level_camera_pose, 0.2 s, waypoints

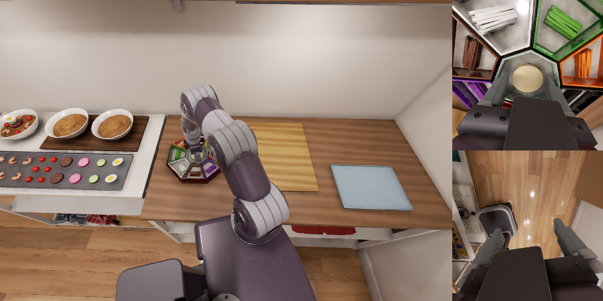R 523 590 -416, 0 100 0, 21 0 -98, 94. L -147 806 523, 0 100 1, -26 -1 96, 66. Base. Head 78 56. Camera 843, 0 83 56, 100 0 0
R631648146500600500521500402094 L463701381500600501474499596066 B500500500 E500500

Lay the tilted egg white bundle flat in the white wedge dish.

L463696381 E499500
